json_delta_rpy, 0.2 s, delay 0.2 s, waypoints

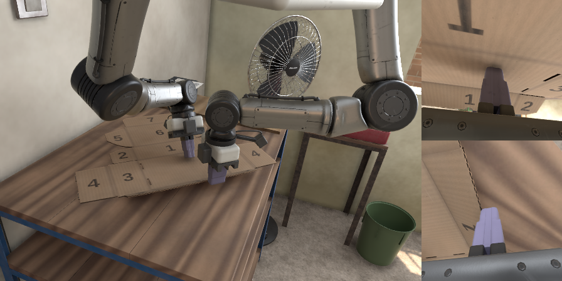R 105 24 896, -1 0 -100, -96 29 1, 0. L 274 -30 862, -46 15 -87, -30 -95 0, 0. Base. Camera -322 477 1329, 63 -62 -47, -67 -74 8

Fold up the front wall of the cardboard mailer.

{"right": {"position": {"x": -15.4, "y": 4.6, "z": -34.0}, "rotation": {"roll": -0.2, "pitch": -0.6, "yaw": 0.0}}, "left": {"position": {"x": -2.5, "y": 1.5, "z": -8.1}, "rotation": {"roll": 0.2, "pitch": 0.3, "yaw": 0.1}}, "base": {"forward": -0.1, "left": 0.2, "turn_left": 0.0}}
